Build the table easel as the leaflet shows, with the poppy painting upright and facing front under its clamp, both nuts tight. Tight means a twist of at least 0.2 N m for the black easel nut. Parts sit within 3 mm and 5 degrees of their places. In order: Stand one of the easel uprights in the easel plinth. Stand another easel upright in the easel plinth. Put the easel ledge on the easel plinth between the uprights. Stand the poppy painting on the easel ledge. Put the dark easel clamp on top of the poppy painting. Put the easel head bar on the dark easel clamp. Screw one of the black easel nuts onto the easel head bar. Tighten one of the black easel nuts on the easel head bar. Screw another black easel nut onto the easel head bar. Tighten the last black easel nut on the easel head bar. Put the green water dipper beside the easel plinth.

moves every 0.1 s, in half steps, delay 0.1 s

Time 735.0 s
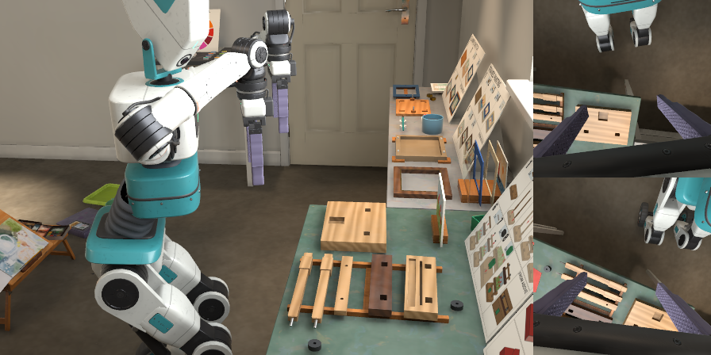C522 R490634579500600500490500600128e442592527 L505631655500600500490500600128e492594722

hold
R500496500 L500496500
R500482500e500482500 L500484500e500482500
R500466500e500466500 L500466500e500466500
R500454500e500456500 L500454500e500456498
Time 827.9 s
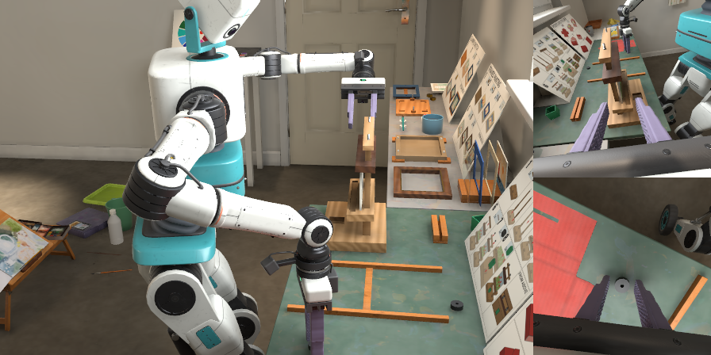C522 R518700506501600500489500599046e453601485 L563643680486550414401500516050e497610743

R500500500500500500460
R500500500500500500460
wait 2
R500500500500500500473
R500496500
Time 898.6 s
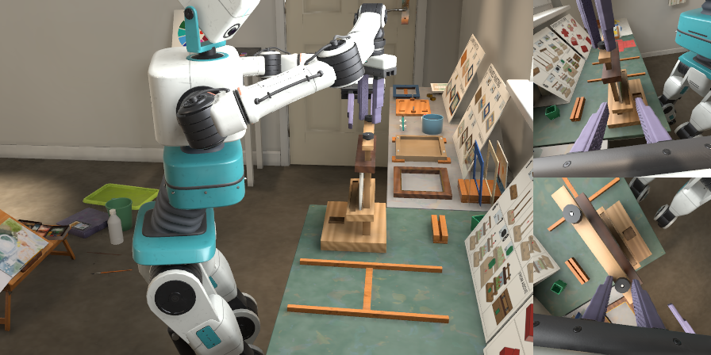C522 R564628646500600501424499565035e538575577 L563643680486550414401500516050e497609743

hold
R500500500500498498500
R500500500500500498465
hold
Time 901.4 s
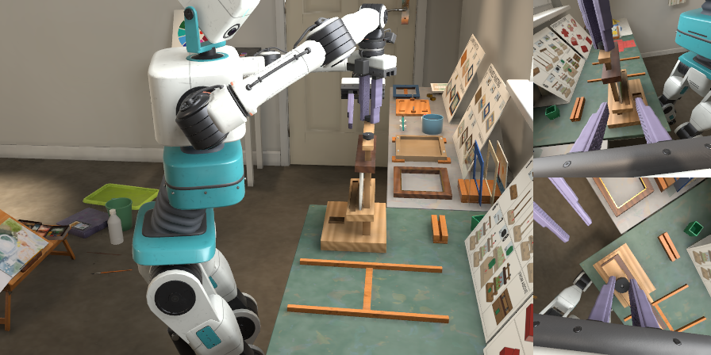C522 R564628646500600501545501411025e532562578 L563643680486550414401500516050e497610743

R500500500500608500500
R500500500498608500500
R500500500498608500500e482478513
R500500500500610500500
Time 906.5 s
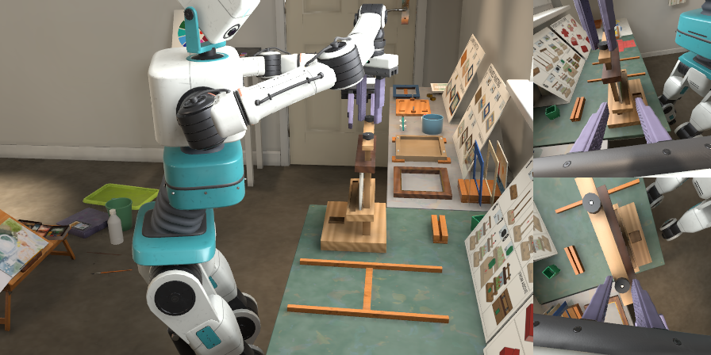C522 R564628646500600500418499558035e538575577 L563643680486550414401500516050e497610743

R500500500500500498465
hold
hold
hold
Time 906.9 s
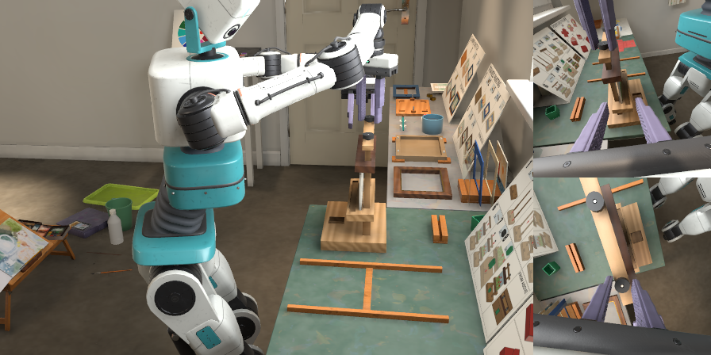C522 R564628646501600500418500557033e538575577 L563643680486550414401500516050e497610743

hold
hold
R500500500500508500500
R500500500500542502500
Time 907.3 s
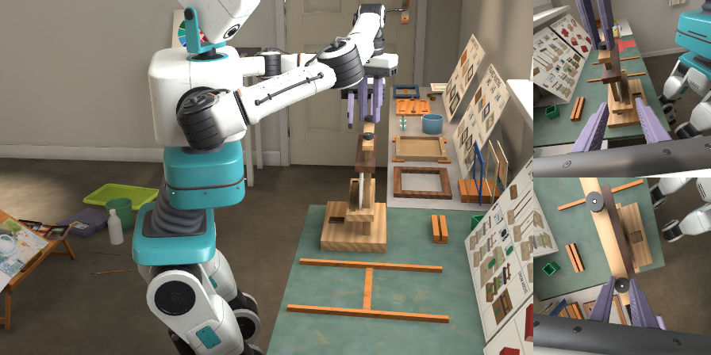C522 R564628646501600500419500558025e538575577 L563643680486550414401500516050e497610743

R500500500500580502500
R500500500500598500500
R498500500500600500500e496486499
R500500500500600500500
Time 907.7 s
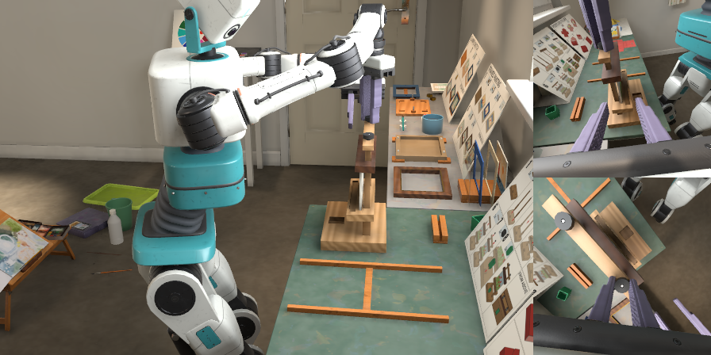C522 R564628646500600500465500594025e537573577 L563643680486550414401500516050e497610743

R500500500500600500500
R500500500500600500500
R500500500500600500500
R500500500502600500500
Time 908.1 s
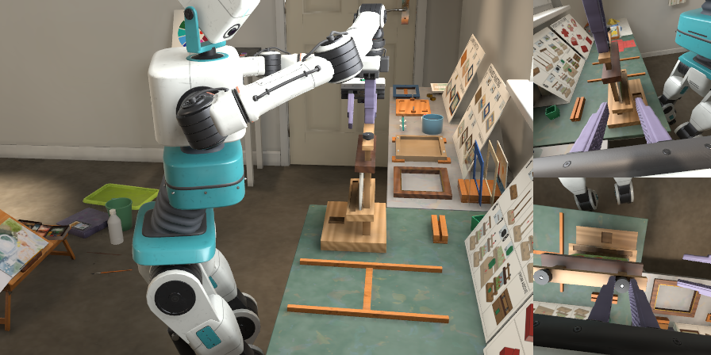C522 R564628646500600500539500592025e536571577 L563643680486550414401500516050e497610743

R500500500502600500500e495484497
R500500500500600500500
R500500500500600500500
R502500500502600500500
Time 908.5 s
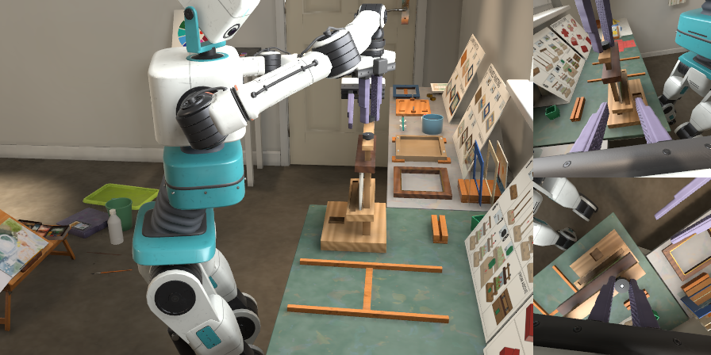C522 R564628646500600500592500540025e535568577 L563643680486550414401500516050e497610743

R502500500500600500500
R500500500500600500500
R500500500500600498500e490480500
R500500500500600498500
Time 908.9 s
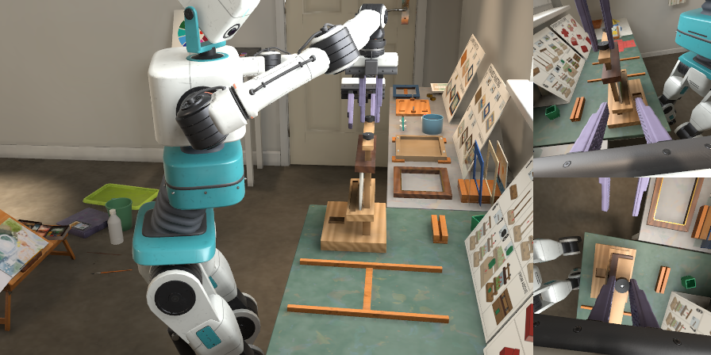C522 R564629646500600500594500466025e534565578 L563643680486550414401500516050e497610743

R500500500500600500500
R502500500500600500500
R502500500500600498500
R500500500500600498500
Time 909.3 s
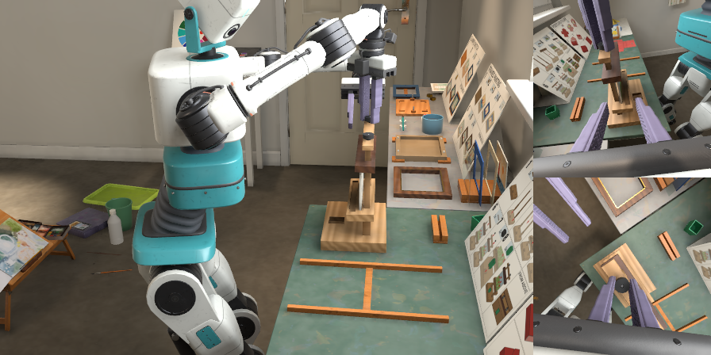C522 R564629646500600500545501411025e532562578 L563643680486550414401500516050e497610743

R500500500500598500500
R500500500500586500500
R500500500500574500500e487482507
R500500500500568500500
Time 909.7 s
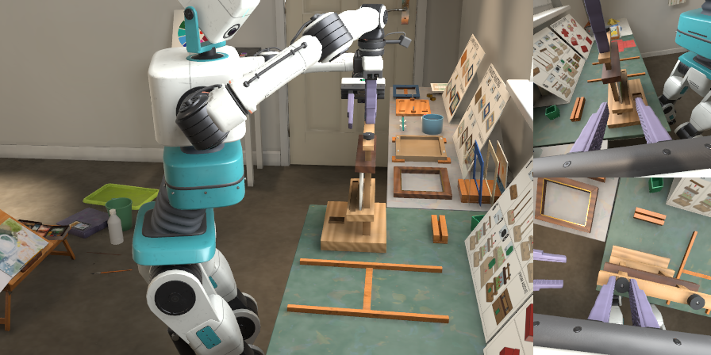C522 R564629646500600501479500402025e530559579 L563643680486550414401500516050e497610743

R500500500500564500500
R500500500500540500500
R500500500500516500500
hold
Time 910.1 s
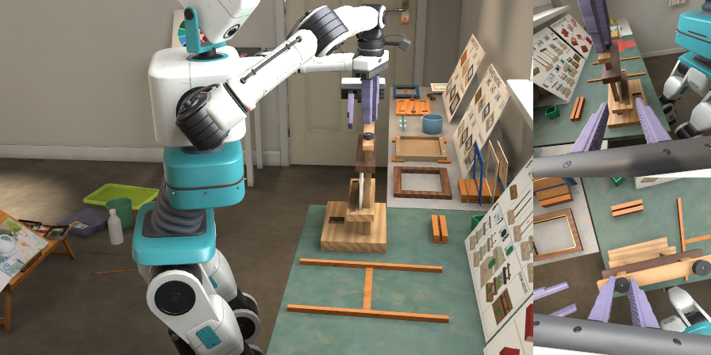C522 R564629646500600500447500415025e529557580 L563643680486550414401500516050e497610743

hold
R500500500500502500500
R500500500500500500518
hold
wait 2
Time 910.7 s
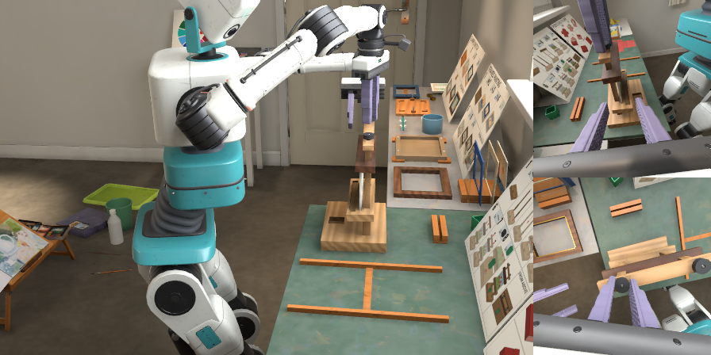C522 R564629646500600500446500416040e529557580 L563643680486550414401500516050e497610743

hold
hold
R500498500
R500484500
R500468500
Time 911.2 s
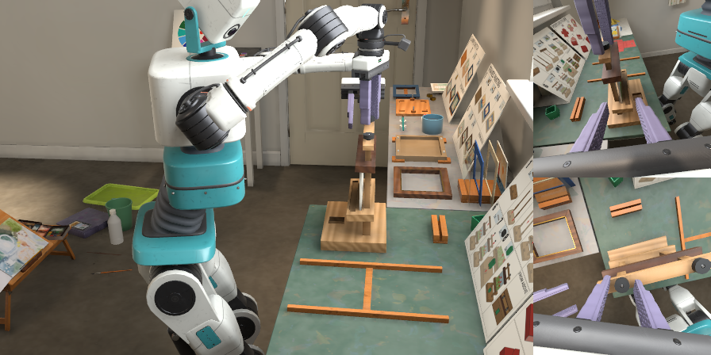C522 R564627646500600500446500416043e528557580 L563643680486550414401500516050e497610743

R500454500
R500446500
R500452500
R500466500
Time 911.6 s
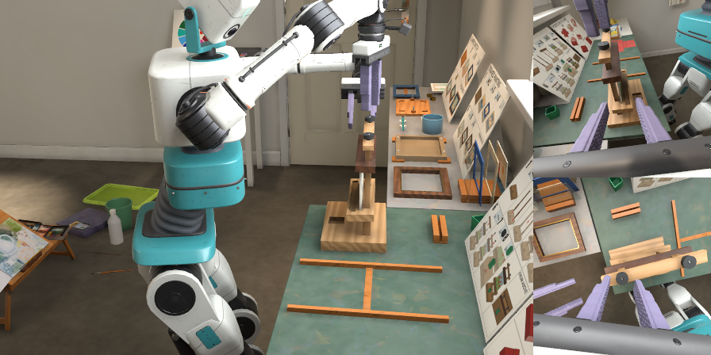C522 R564617646500600501446501416043e526554581 L563643680486550414401500516050e497610743

R500484500
hold
R500500500
hold
B500500501
B502500508
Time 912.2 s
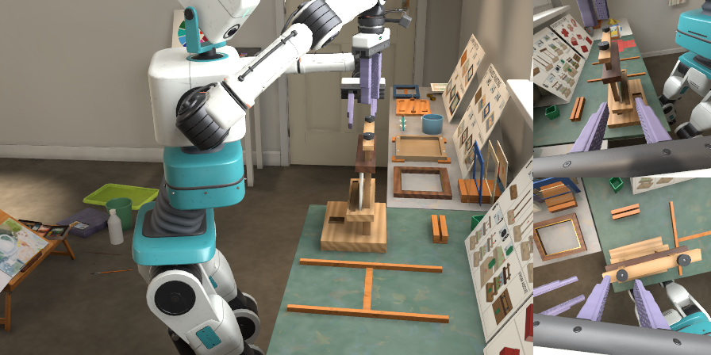C522 R564615646500600500447500416043e526554582 L563643680486550414401500516050e497610743

B504500520
B507500535
R501500504498498500500 L499500504 B510500548
B512501559
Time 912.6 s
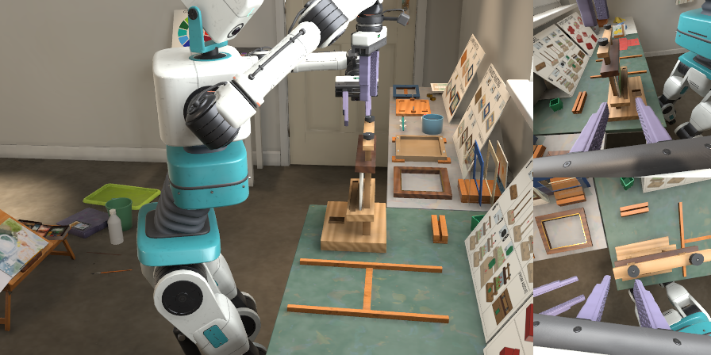C522 R564614658500600500455500410043e532554590 L559643692495550414400500506050e488610747

B513501566
B514501570
R498500500 B515501572
B514501570
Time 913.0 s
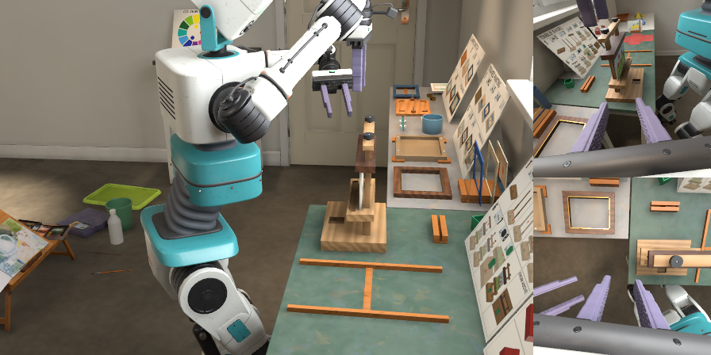C522 R559614684500600500476500403043e542554611 L548643716513550414401500485050e466610755

B513501564
B511501556
B509500546
R501500498 B506500533
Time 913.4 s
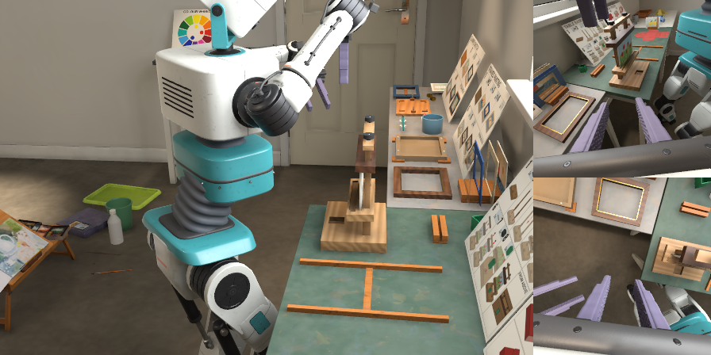C522 R551615704500600499493499400043e547554629 L534643733528550418405500468050e447610757

L501500498 B504500518
hold
R501500498 L503500497
hold
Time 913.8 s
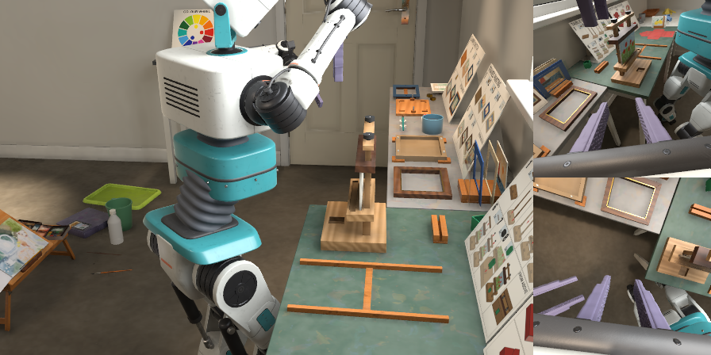C522 R549615706500600500496500400043e548554632 L532643735530550419406500465050e444610757

hold
hold
hold
hold
R513510487500506498516
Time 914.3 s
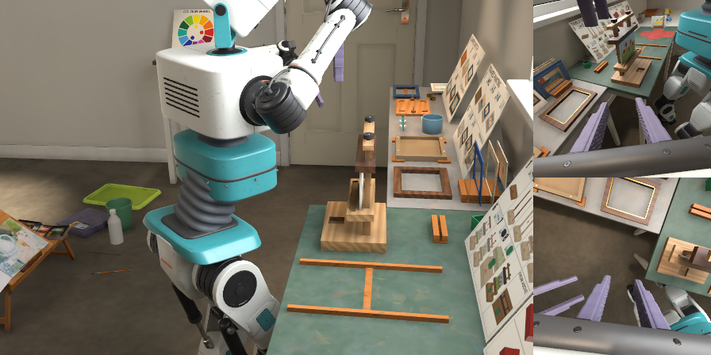C522 R549615706500600500496500400043e548554632 L532643735530550419406500465050e444610757

R530524470497512497500
R549536455495518495500
R561546444494522493500
R567552436494526491500
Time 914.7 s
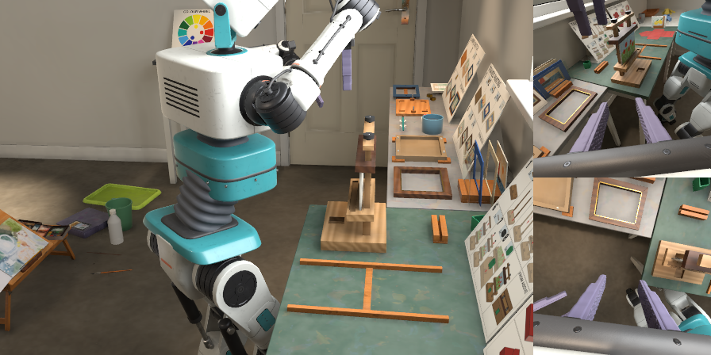C522 R559622697504600496483497401059e554554625 L532643735530550419406500465050e444610757

R568552434492528492500
R568552434492528492500
R568552434491528490500
R568552434491528490500
